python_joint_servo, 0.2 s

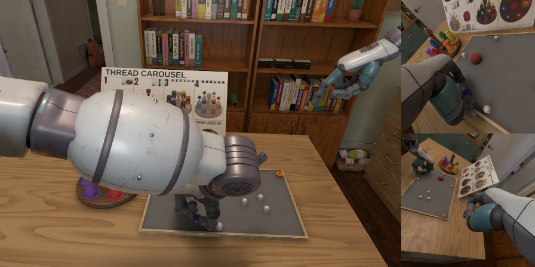R joints 131 53 -74 86 111 -78 -32, 802 -261 251, 0 0 -100, 39 92 0, 0, tips 44 96 117, 40 136 150, 8 50 80. L joints 149 41 -120 130 68 -90 134, 626 157 26, -4 -5 -100, -71 -71 6, 7, tips 24 -37 133, 27 -74 135, 9 -55 83. Torso joints 280. Camera 181 204 530, 86 -10 -50, -10 -99 3
right.servo_j([2.282, 0.933, -1.290, 1.508, 1.941, -1.365, -0.555])
right.gripper.move(0.000)
right.move_thumb(0.044, 0.096, 0.117)
right.move_index(0.040, 0.136, 0.150)
right.move_middle(0.008, 0.050, 0.080)
left.servo_j([2.601, 0.724, -2.099, 2.274, 1.191, -1.572, 2.335])
left.gripper.move(0.007)
left.move_thumb(0.024, -0.037, 0.133)
left.move_index(0.027, -0.074, 0.135)
left.move_middle(0.009, -0.055, 0.083)
torso.move(0.280)

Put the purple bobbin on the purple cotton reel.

right.servo_j([2.281, 0.932, -1.291, 1.508, 1.939, -1.364, -0.553])
right.move_index(0.040, 0.136, 0.149)
right.move_middle(0.008, 0.049, 0.080)
left.servo_j([2.601, 0.808, -2.047, 2.260, 1.199, -1.608, 2.244])
left.gripper.move(0.003)
left.move_thumb(0.024, -0.041, 0.132)
left.move_index(0.027, -0.072, 0.134)
left.move_middle(0.009, -0.054, 0.083)
torso.move(0.281)
